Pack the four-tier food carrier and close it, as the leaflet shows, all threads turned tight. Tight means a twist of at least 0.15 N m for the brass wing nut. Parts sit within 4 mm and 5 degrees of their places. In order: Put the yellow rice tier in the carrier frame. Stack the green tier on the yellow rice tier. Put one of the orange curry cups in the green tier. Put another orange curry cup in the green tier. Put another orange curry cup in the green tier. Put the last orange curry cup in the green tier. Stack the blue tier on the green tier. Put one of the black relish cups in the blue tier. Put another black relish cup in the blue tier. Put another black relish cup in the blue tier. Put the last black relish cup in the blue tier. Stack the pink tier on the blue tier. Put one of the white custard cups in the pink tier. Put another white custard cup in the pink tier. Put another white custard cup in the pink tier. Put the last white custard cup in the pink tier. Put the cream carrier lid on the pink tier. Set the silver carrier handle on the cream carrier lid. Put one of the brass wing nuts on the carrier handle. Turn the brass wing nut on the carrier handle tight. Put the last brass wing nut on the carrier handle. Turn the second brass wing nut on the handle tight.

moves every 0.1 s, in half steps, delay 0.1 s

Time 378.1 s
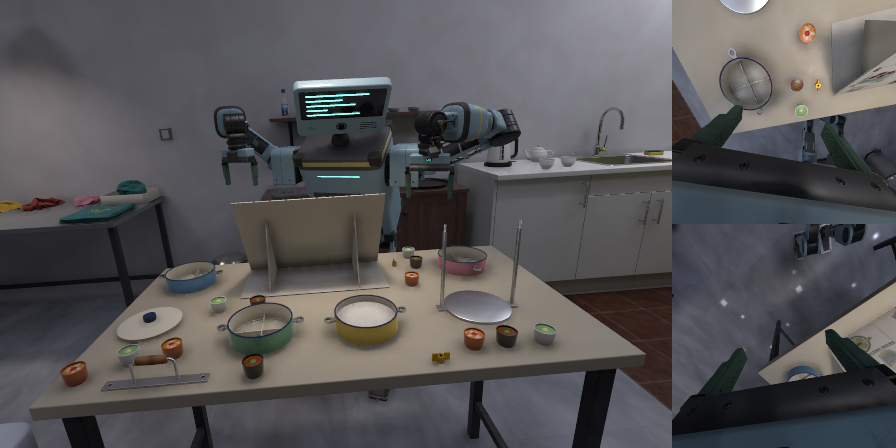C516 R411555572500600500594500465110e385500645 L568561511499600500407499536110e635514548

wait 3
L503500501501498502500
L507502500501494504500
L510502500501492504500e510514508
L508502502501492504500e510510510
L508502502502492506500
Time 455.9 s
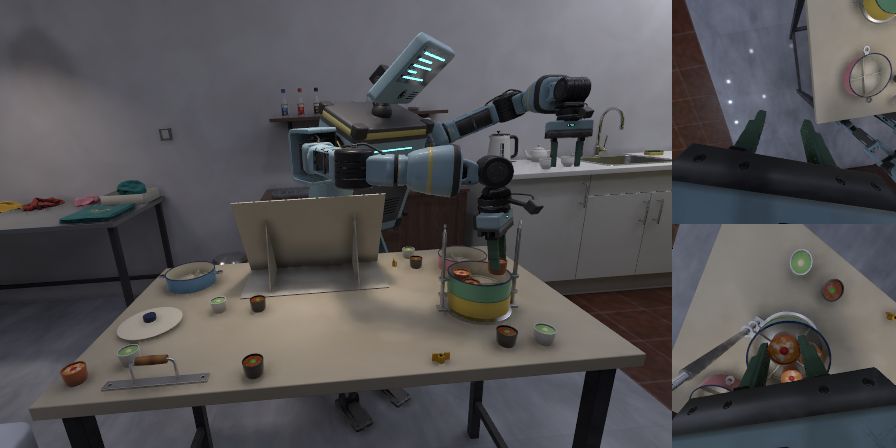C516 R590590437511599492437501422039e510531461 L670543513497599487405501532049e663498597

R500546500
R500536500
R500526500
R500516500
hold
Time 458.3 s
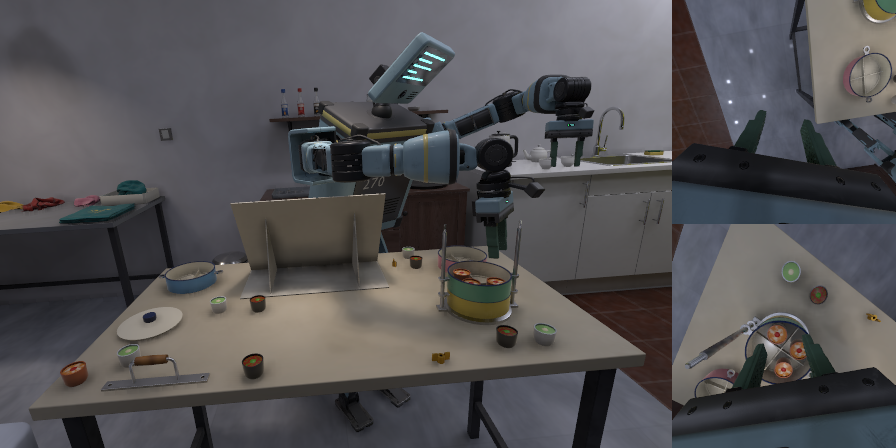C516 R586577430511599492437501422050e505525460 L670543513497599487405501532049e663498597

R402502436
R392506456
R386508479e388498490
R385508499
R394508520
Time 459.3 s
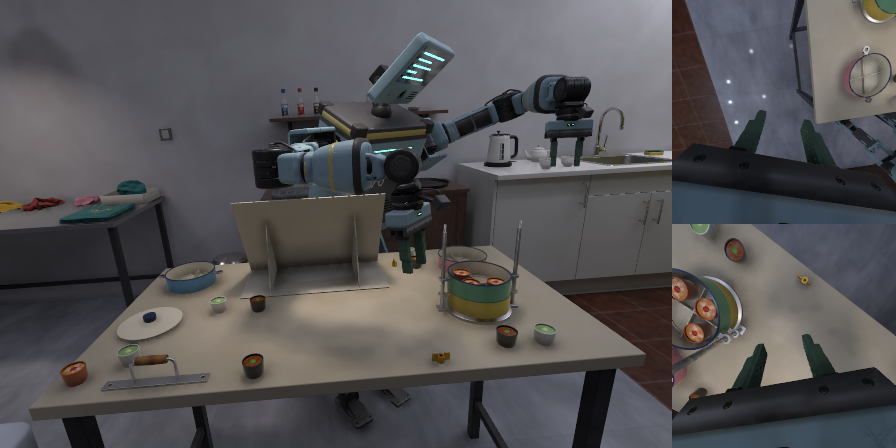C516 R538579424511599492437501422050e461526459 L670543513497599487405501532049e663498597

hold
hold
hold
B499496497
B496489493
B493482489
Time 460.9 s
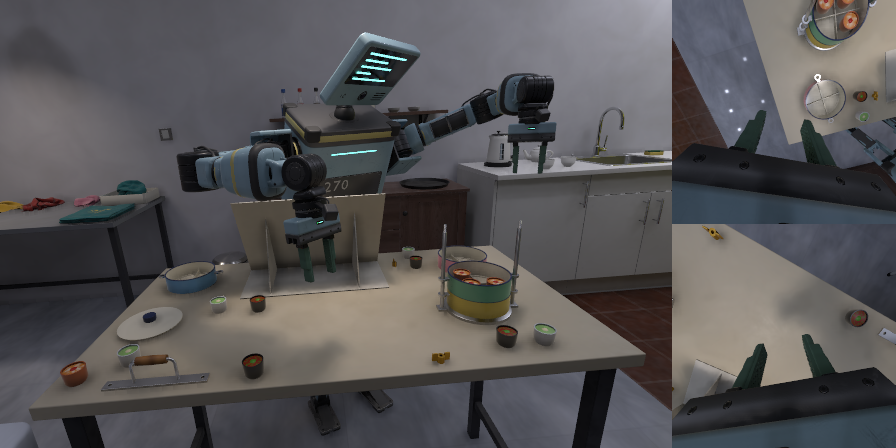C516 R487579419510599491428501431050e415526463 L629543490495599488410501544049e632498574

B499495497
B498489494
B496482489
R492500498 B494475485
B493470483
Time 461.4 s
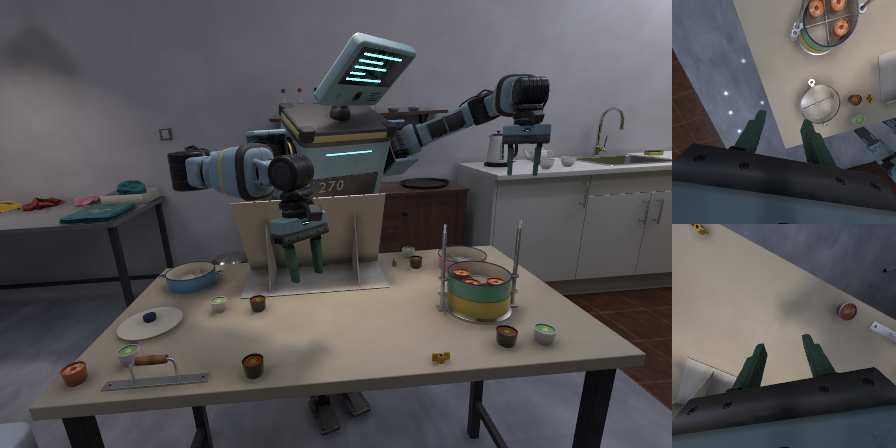C516 R477579418509599490426500433050e404526464 L621543485495599488411501546049e625498568

B492468481
B492468481
B492469481
B493472483
B494476485
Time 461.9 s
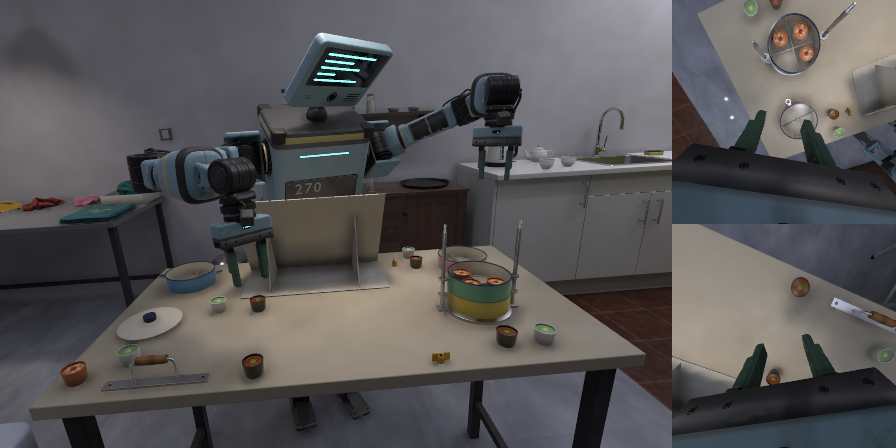C516 R448579416509599490421501438050e378526467 L596543473494599488415501553049e606498555

B496481489
B498488493
B499495497
hold
hold
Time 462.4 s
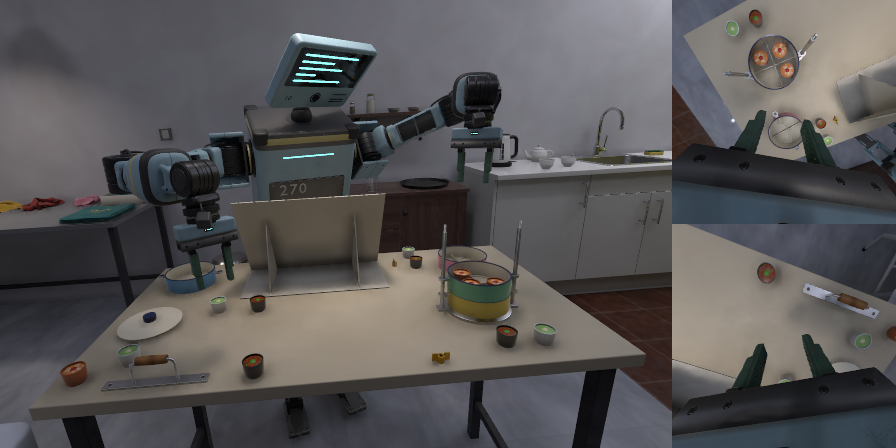C516 R435579416509599489419501441050e370526468 L585543468494599488417501555049e600498551

hold
hold
hold
hold
hold
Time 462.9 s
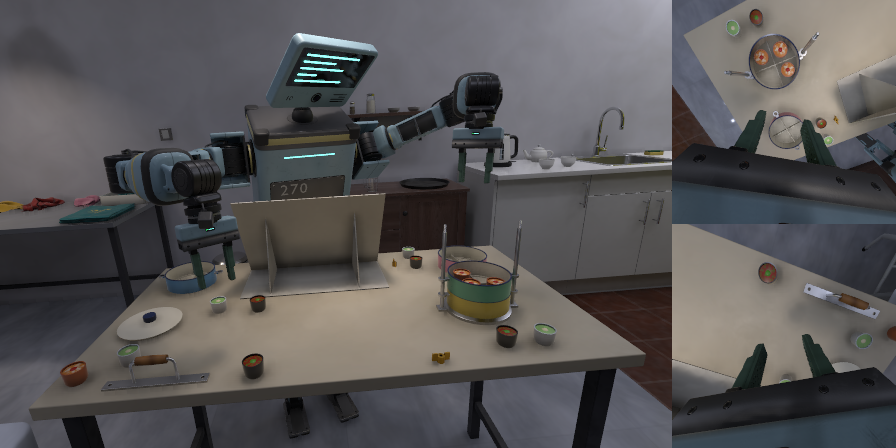C516 R436579416509599489419501441050e370526468 L586543468494599488417501555049e600498551

R491502497500502500512
R474508491500506500500
R453514484500512500500
R434518478500520500500
R416522471500528500500
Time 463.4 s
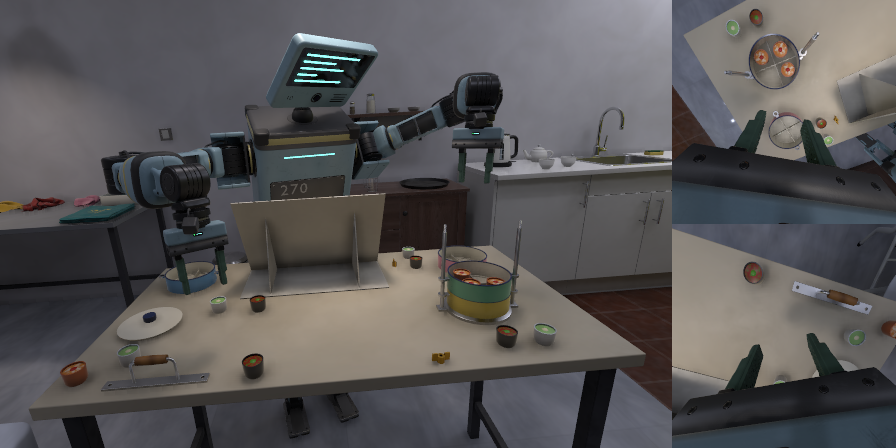C516 R426582412507599489414501449062e366527471 L586543468494599488417501555049e600498551

R403526465500534500500
R397528464500540500500
R397528464500542500500
R397528464500542500500
R398528466498542501500e485502513
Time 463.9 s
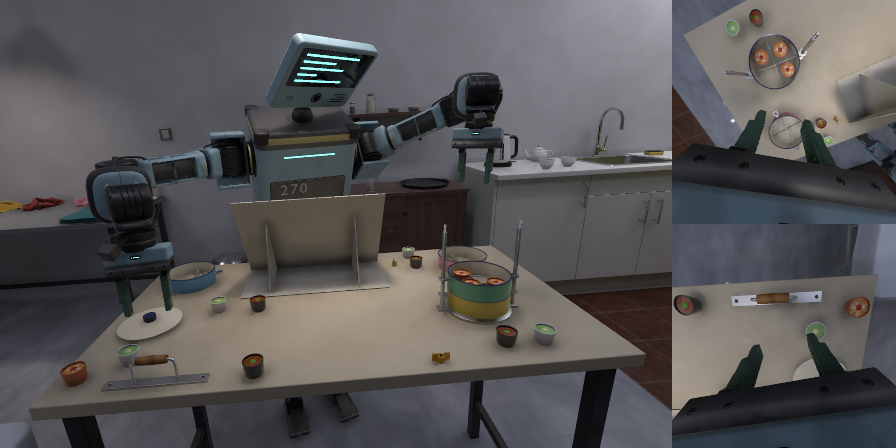C516 R398589402503599487401501483062e358531476 L586543468494599488417501555049e600498551

R397528467498540501500
R401526466500536500500
R412524468500530500500
R426520474498522501500
R449514482498514501500
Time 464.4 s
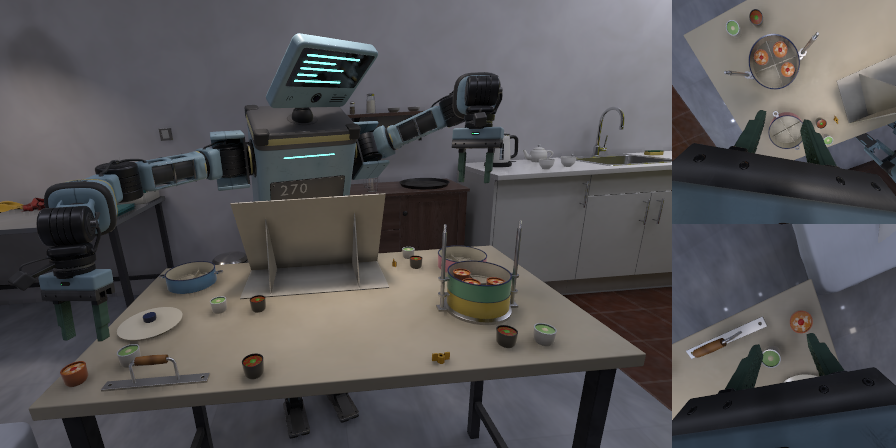C516 R373596393499599487401501515062e359533476 L585543468494599488417501555049e600498551

R469508490500508500500
hold
R497500499
R500500500498500501500
hold
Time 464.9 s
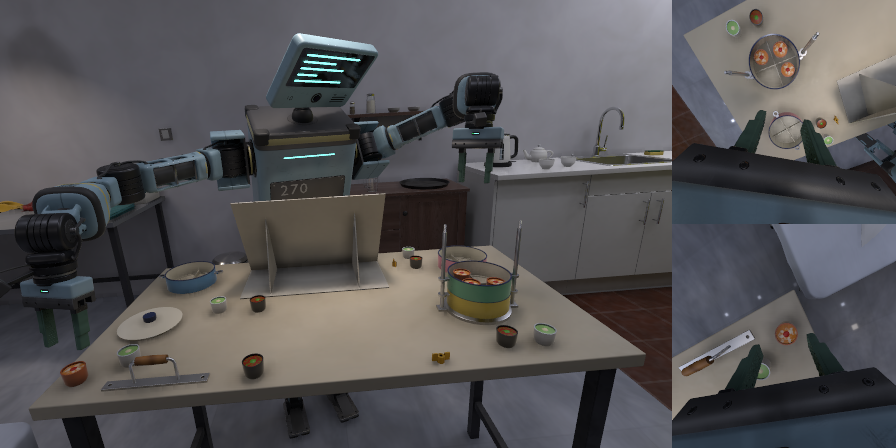C516 R369597392498599486402501518062e359533475 L586543468494599488417501555049e600498551

hold
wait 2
R500510500
R499524498
R499542498
R499554498
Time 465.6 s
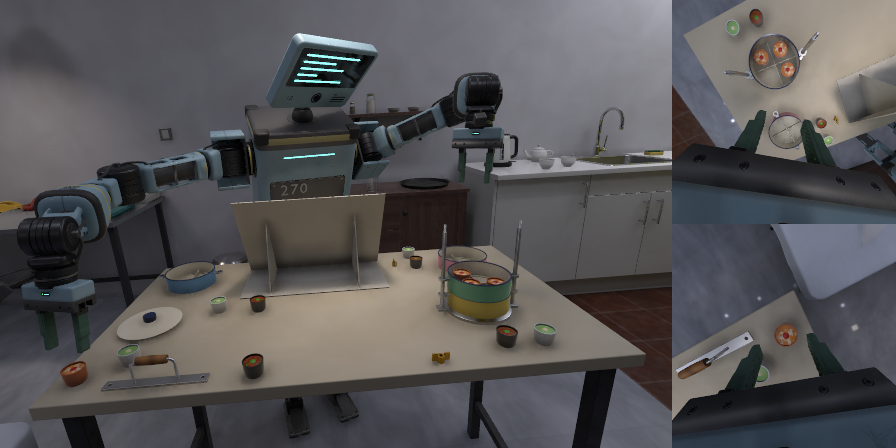C516 R368601392498599486402501519062e360536475 L586543468494599488417501555049e600498551

R499552498
R497542499
R500530500
R500520500
R500510500
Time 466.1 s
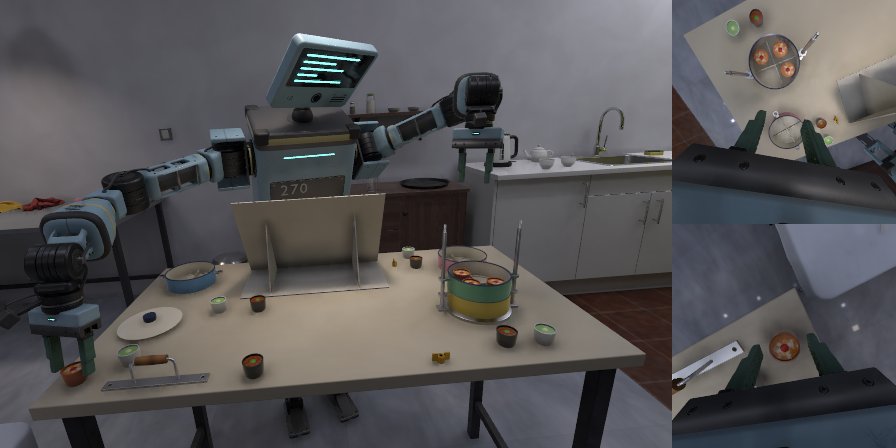C516 R368613392498599486402501519062e363540474 L585543468494599488417501555049e600498551

hold
hold
R500498500500500500475
hold
R500500500
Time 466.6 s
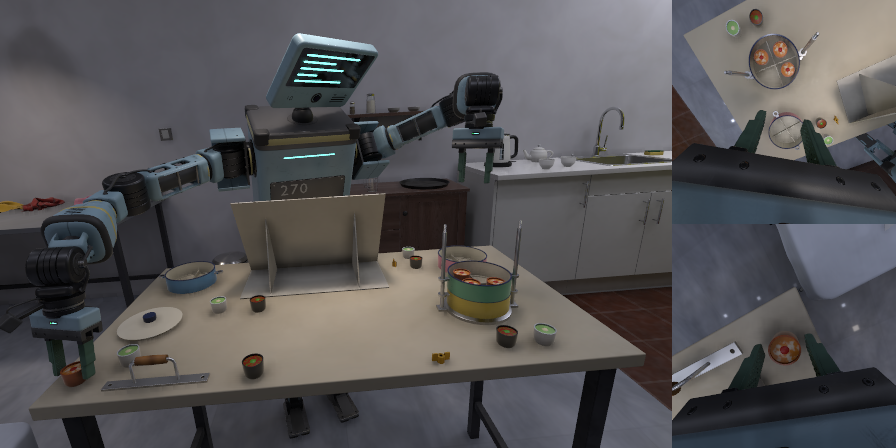C516 R368613392498599486402501519042e363540474 L586543468494599488417501555049e600498551

hold
R500500500501500502496
hold
hold
hold
R500488500
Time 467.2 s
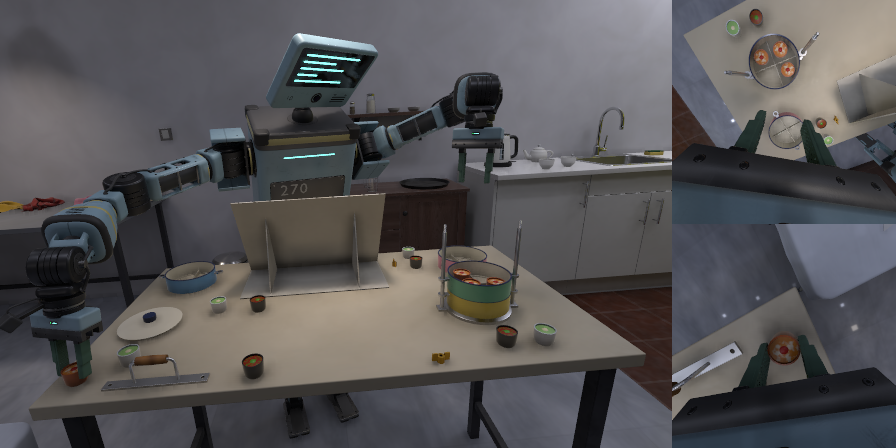C516 R368613392498599487402500518040e363540474 L586543468494599488417501555049e600498551

R500470500
R500440500
R500414500
R500394500
R498386501502502499500e492452506
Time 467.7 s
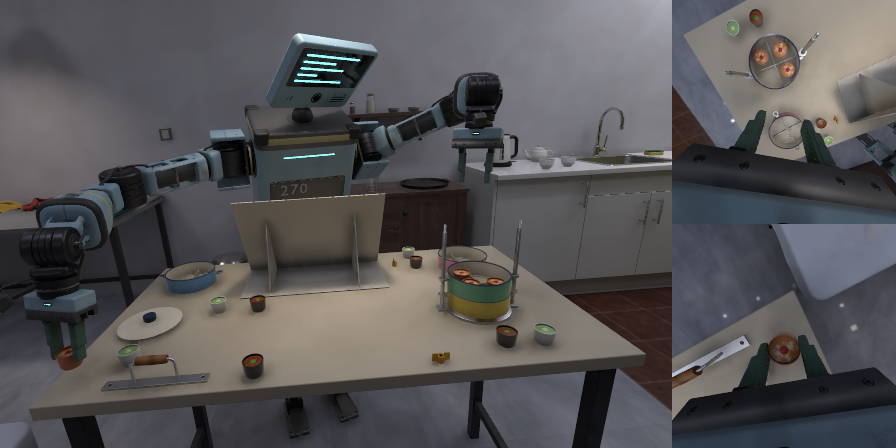C516 R368598392498599486402500518040e360533475 L586543468494599488417501555049e600498551

R500382500e500450500
R500384500
R500394500
R500406500
R503432501
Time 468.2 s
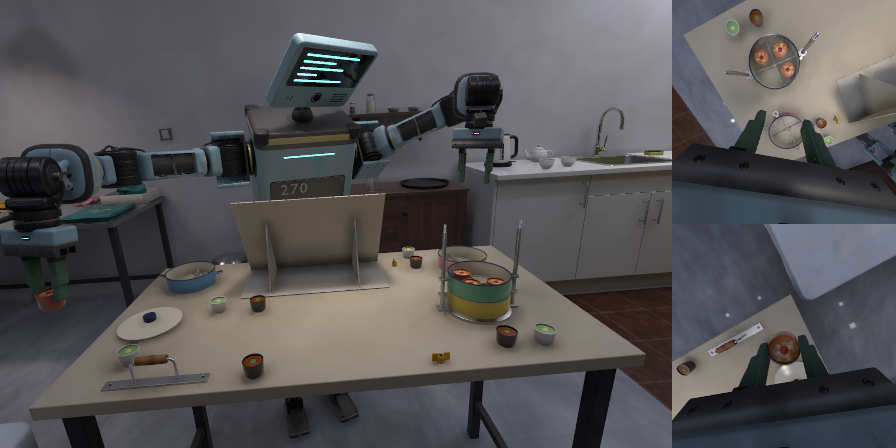C516 R368567392498599487402501519040e361521475 L586543468494599488417501555049e600498551

R500460500
R500482500
hold
hold
hold
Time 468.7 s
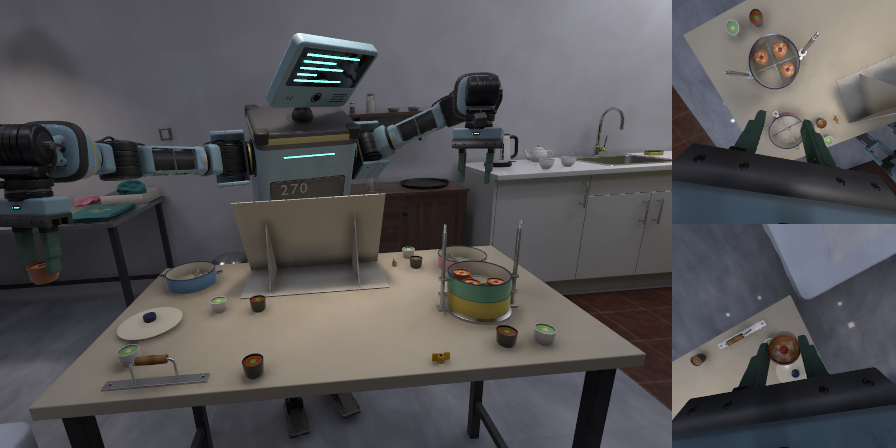C516 R368559392498599487402500519040e362519474 L585543468494599488417501555049e600497551

B500501501
B501505503
B503510506
B504515509
B505519511
B506523514
